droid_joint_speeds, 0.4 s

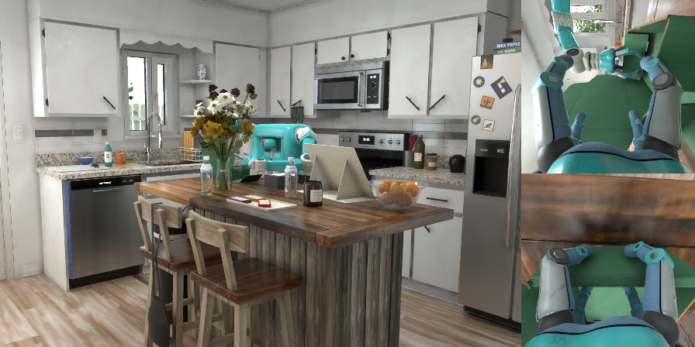R joints 103 39 -106 93 -72 63 111, 471 -122 969, 0 -2 -100, -71 71 -1, 62, tips 0 -38 123, 38 0 123, 0 37 123, -38 0 123. L joints 41 47 -44 90 -26 52 133, 465 96 1056, -3 -100 5, -70 -2 -71, 113, tips 0 63 124, 66 0 123, 0 -64 123, -60 0 125. Torso joints 489. Base. Camera 2311 2411 1340, -65 -75 -12, -75 66 0

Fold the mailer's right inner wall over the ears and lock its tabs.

[0.00, 0.00, 0.00, 0.01, 0.00, 0.00, 0.00, 0.52, 0.000, 0.000, 0.000, 0.000, 0.000, 0.000, 0.000, 0.003, 0.003, 0.000, 0.000, 0.000, 0.01, 0.01, -0.02, 0.00, -0.02, -0.01, 0.01, 0.54, 0.000, -0.073, 0.001, -0.105, 0.000, -0.008, 0.000, 0.108, -0.009, 0.108, 0.000, -0.010, 0.000, 0.000, 0.000, 0.000]
